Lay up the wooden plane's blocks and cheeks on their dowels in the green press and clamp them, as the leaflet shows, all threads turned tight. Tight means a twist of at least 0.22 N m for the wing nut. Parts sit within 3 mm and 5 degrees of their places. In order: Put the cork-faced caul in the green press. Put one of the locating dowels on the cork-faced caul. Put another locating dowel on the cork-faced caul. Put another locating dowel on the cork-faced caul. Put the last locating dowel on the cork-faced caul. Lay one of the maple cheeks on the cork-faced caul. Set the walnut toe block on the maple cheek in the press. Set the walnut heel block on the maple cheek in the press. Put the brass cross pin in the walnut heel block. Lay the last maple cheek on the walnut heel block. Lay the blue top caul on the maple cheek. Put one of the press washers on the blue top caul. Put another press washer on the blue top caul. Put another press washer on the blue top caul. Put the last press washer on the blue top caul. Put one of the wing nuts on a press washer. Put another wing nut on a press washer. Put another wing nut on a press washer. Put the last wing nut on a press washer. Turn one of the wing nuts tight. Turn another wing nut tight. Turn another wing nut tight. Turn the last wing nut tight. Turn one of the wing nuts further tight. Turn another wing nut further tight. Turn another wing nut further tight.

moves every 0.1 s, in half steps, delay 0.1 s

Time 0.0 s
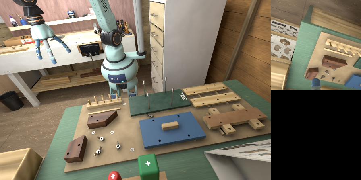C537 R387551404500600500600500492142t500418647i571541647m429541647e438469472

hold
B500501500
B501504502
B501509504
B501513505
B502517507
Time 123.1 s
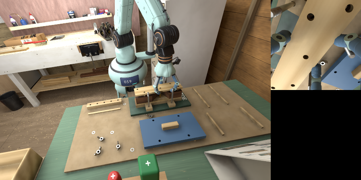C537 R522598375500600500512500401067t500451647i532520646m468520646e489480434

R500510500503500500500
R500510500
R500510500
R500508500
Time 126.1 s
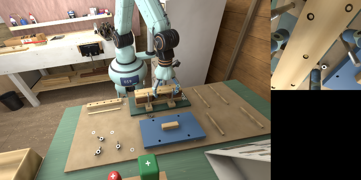C537 R522598375500600501512501401090t500447647i546527646m454527646e489480434

R499434496t500505499i495497500m505497500
R499444476500500500500t500512499i489494500m510494500
R498466448t500512500i490494500m510494500
R498498426t500512500i490494500m510494500
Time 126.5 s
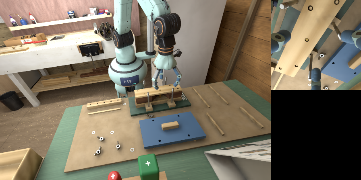C537 R522586372500600501512501401075t500455646i539523646m460523647e487479436

R497526411498500501500t500511500i491494500m510494500
R496540407497500500500t500503499i495497499m505497499
R496538407t500503500i497498500m503498500
R494538408t500502500i498499500m502498500
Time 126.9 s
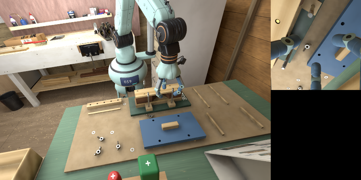C537 R521591353500600501512501401054t500465646i530517646m470518646e491490421

R496540410t500506500i494497499m506496499
R497540418t500501500i499499500m501499500
R499538430t500504499i495497499m506497499
R499536453t500499501i501501501m499501501
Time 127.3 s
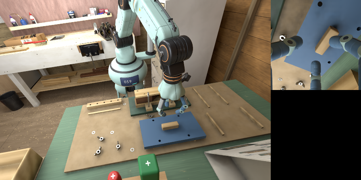C537 R520599334500600501512501401046t500468646i527516646m473515646e493505408

R499534476
R500520490t500498501
R500506497
hold
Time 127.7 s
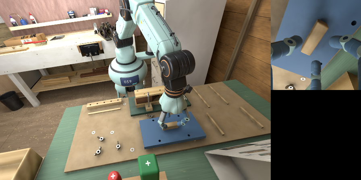C537 R520604329500600500512500401048t500468647i528516647m473516647e494509405

hold
R501510502
R501522502
R500526500
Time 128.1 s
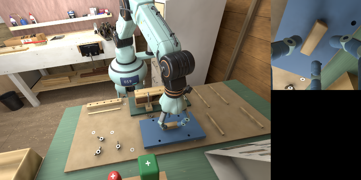C537 R520606329500600500512500401048t500468647i528516647m472516647e494510404

R502524499
R500524500
R500522500
R500514500
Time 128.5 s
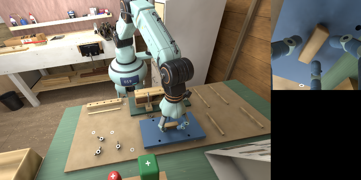C537 R520611329500600500512500401048t500468647i528516647m472516647e495512403

hold
hold
Rt500506500i496497500m505497500
hold
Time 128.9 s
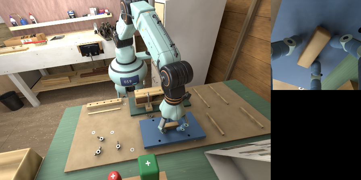C537 R520612329500600500512500401046t500469647i527516647m473516647e495512403

Rt500506500i496497500
Rt500506500i496498500m505497500
Rt500506500i496498500m505497500
Rt500506500i496498500m505497500
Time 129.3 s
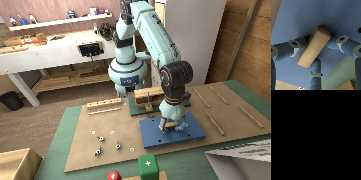C537 R520612329500600500512500401033t500476647i522513647m479512647e495512403

Rt500500499i496498500m505497500
Ri496497500m505496499
Ri500499500m506496499
Ri501500500m506496499
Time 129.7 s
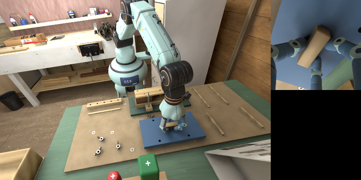C537 R520612329500600500512500401028t500475647i519511647m483511647e495512403

hold
Rm505495499
Rm505495499
Rm505495499
Rm506494499
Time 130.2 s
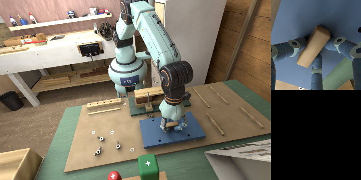C537 R520612329500600500512500401027t500475647i520512647m487510648e495512403

Rt500501500m506494499
Rm506493499
Rt500501500m507493498
Rt500506498i493496497m509492494
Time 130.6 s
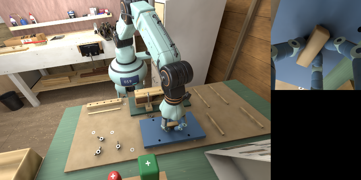C537 R520612329500600500512500401025t500474647i520512647m491509649e495512403

Rt500513495i486492493m515488489
Rt500518492i481489489m519485484
Rt500517493i486491493m516485487
Rt500518493i492492496m513485489
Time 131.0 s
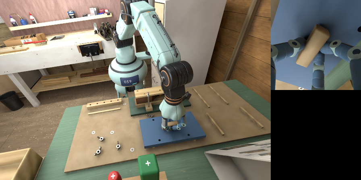C537 R520613329500600500512500401014t500475647i510508642m498507645e495512403

Rt500517493m512485489
R500498500499498498500
hold
hold
R500480500i493491495m511484489
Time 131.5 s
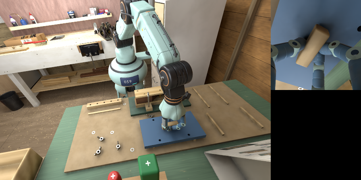C537 R520612329501600500512500401014t500475647i510508643m498507645e495512403

R500460500
R500434500
R498414501i493492495m510483490
R500400503
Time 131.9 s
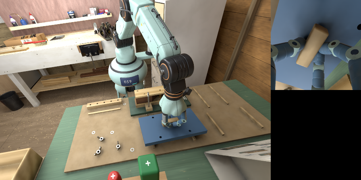C537 R520602329501600499512499401014t500475647i511507643m499507645e493506406

R500396510
R495412539t500518492i494492495m508483490
R490436571
R488462595
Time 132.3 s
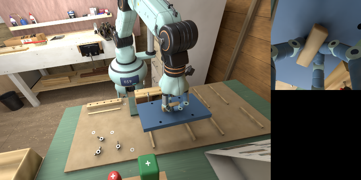C537 R520583335501600499512499401014t500474647i511506643m499506645e490494416

R488482605
R488490611
R486490609t500519491i495493496m507483490
R487492604
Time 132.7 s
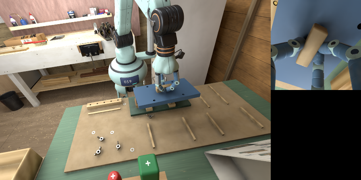C537 R517579358501600499513499401013t500474647i511506643m499506645e485479434

R488498593
R492510567i495493497m506482491
R495518539
R498514517
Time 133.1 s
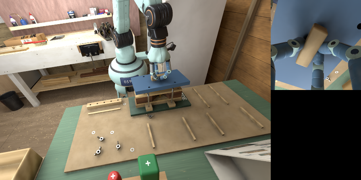C537 R514580375501600499513499401013t500474647i511506643m499506645e482474444

hold
R500498500t500520491i497493497m506482491
hold
hold
R500500497504504499500
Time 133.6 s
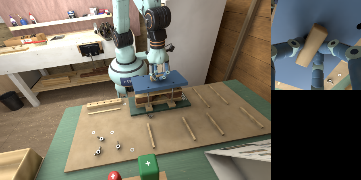C537 R514581376501600500513499401013t500473647i511506643m498506645e482474444

R498504494507506499500
R498506491506506498500
R498506494506504498500
R499504498
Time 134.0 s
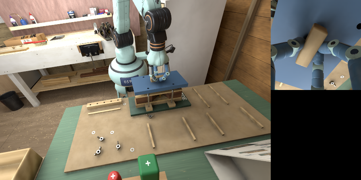C537 R514583375502600504509503400013t500473647i511506643m498506645e483475441

R500506500
R501508502t500521491i498493498m505483492
R500506500
R500502500
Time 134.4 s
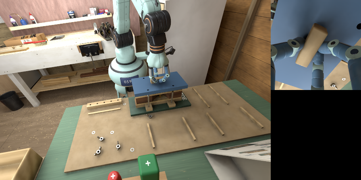C537 R514585375502600505508504400014t500474647i511506643m498506645e483476440

hold
hold
R500510500
R498524501500502497500
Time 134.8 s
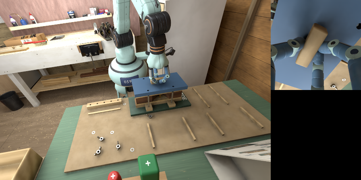C537 R514585375502600505508504400014t500474647i511506644m498506645e483476440

R498528501
R498524501499500498500i498492497
R500518500499500498500
R500512500
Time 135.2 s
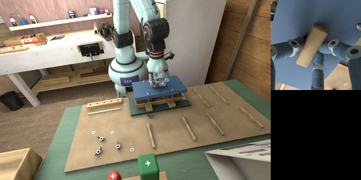C537 R514591375503600504508504400014t500474647i511505644m499506645e484478437

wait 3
R500500500t500516493i498495498m506491494
Rt500506498i500498499m501496498
Rt500499500i501500500m499500500
R500500500t500497500i503501500m497501500
Rt500495500i504502500m495502500
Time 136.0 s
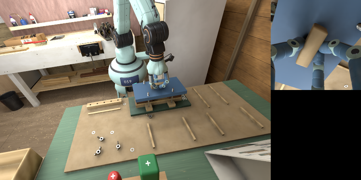C537 R514593375504600504508504400016t500472647i512506644m498507645e484478436

Rt500491500i512507502m476510501
Rt500493499i512507502m472511500
Rt500500499i509506502m480507501
Rt500506500m493502501
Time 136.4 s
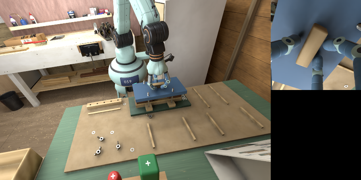C537 R514593375504600504508504400044t500464647i523512645m477515646e484478436

Rt500506500i502502501m500499501
hold
hold
hold
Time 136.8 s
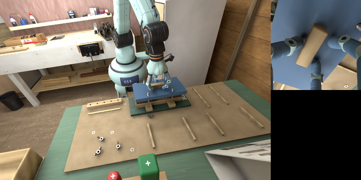C537 R514593375504600504508504400044t500470647i526515646m474515646e484478436

R500486500
R500470500
R500458500
R500454500
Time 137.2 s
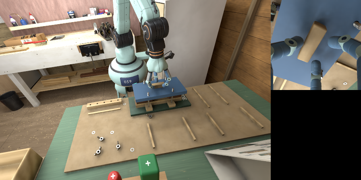C537 R514587375504600504508504400044t500470647i526515646m474515646e483476439

R500458500
R500470500
R500484500
hold
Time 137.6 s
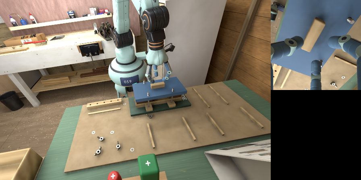C537 R514580375504600504508504400044t500470646i526515646m474515646e482475442

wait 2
Rt500498501i502502501m498501501
Rt500485504i513508504m487507504
Rt500466504i528516504m472516504
Rt500456500i535520501m465520501
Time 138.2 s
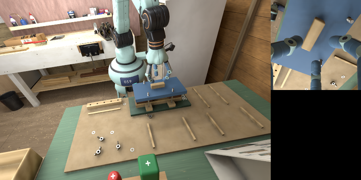C537 R514580375504600504508504400051t500466648i529517648m471517648e482475442

Rt500465496i533519496m468519496
Rt500480496m479512496
Rt500491498m489506497
Rt500496499
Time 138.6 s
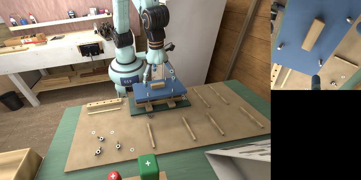C537 R514580375504600504508504400142t500420647i568540647m431540648e482475442

hold
Rt500500499
R499492496500504500500
R498480491500512500500
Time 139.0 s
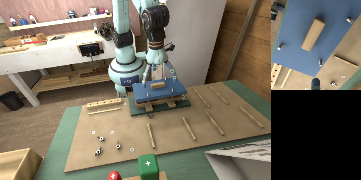C537 R514580375504600504507504400142t500418646i570541646m429541647e482475442

R496480482502528499500
R495492468502546496500
R494504459501558494500
R491506456501564494500
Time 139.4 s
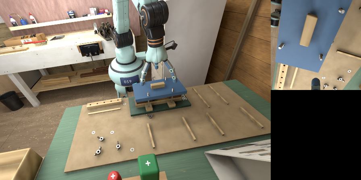C537 R513577370507600504482505402142t500418646i570541646m429541647e482476440

R491506459499566496500
R492506458499566496500
R492508458499564496500
R492508458496564495500
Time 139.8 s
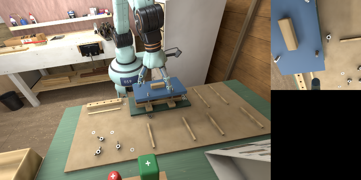C537 R512579361511599500437507422142t500418646i570541646m429541647e481478435

R492506458496564495500
R492506458496564495500
R492508458496566498500
R492508458496564498500
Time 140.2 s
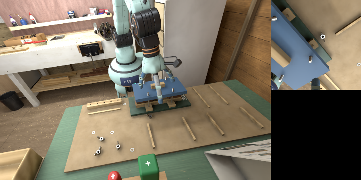C537 R510580351512599492408508461142t500418646i570541646m429541647e481480431

R494508459495564496500
R494508459493564498500
R494518459494564499500
R494532459494564499500
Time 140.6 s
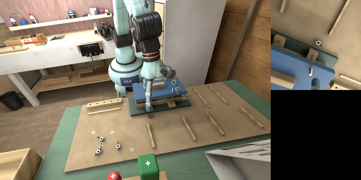C537 R508582342508598483401509508142t500418646i570541646m429541647e483483427

R494550466494550499500
R498570481497528500500
R499582493498512501500
R500586500
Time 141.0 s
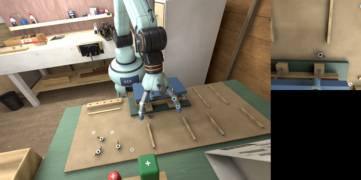C537 R507592336503598480407511536142t500418646i570541646m429541647e485488421

R500574500
R500558500
R498540501
hold
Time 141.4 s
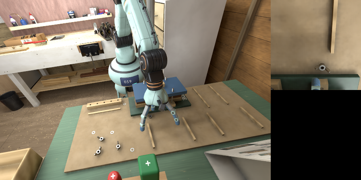C537 R507610336502598479408510538142t500418646i570541646m429541647e487495414

R501502502
hold
hold
hold
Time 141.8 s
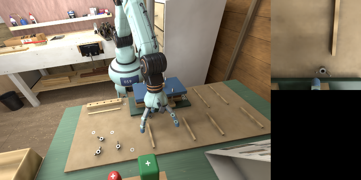C537 R508610336502598479408510538142t500418646i570541646m429541647e487495414

R500514500
R500526500
R502528499
R502522499
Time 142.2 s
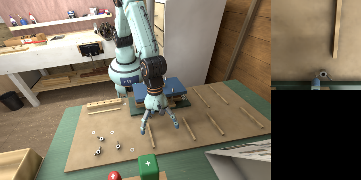C537 R508615336502598479408510538142t500418646i570541646m429541647e488497412

R500516500
R497510500
R495504496
R491502495
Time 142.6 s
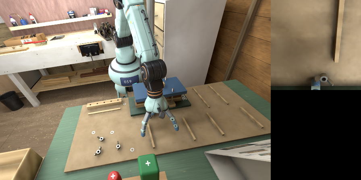C537 R507617336502598479408510538142t500418646i570541646m428540647e488498411

R487502490
R482502486t500500501m502501500
R482500486m503501500
R482500486m504501500
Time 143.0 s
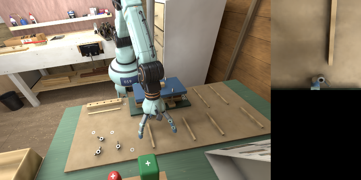C537 R504617334502598479408510538142t500417646i570541646m427541646e487499410

R483500485
R482500486
R483502488
R483500488
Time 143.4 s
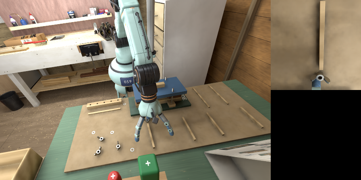C537 R500617330502598479408510538142t500417647i570541646m429541646e484500409

R482500486m501500501
R482500486m500500501
R488492491
R495480494
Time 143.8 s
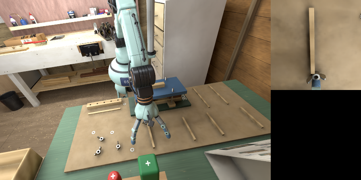C537 R497616328502598479408510538142t500417647i570541646m429542647e483501408

R502470499m500499500
R502468503
R502480503
hold
